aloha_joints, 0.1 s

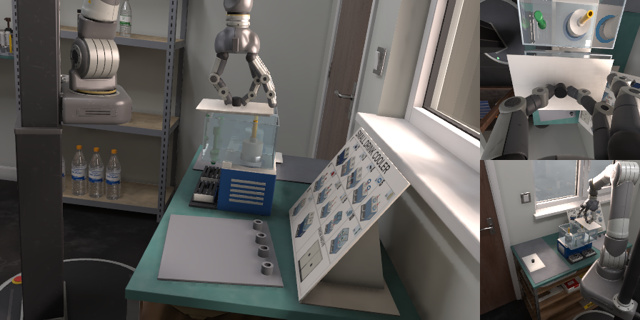R joints 68 9 19 106 -19 71 -44, 377 -373 303, 9 -1 -100, 90 -44 9, 19, tips 0 -21 175, 30 95 176, 0 22 178, -30 94 176. Torso joints 730. Base. Camera -69 -1449 507, 39 87 -31, 92 -37 11
[1.192, 0.164, 0.324, 1.859, -0.337, 1.247, -0.772, 0.13, 0.000, -0.021, 0.175, 0.030, 0.095, 0.176, 0.000, 0.022, 0.178, -0.030, 0.094, 0.176, 0.730, 0.000, 0.000, 0.000]

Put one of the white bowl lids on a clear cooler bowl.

[1.173, 0.187, 0.331, 1.835, -0.349, 1.247, -0.741, 0.03, 0.000, -0.012, 0.172, 0.030, 0.094, 0.176, 0.000, 0.004, 0.172, -0.030, 0.095, 0.176, 0.730, 0.000, 0.000, 0.000]
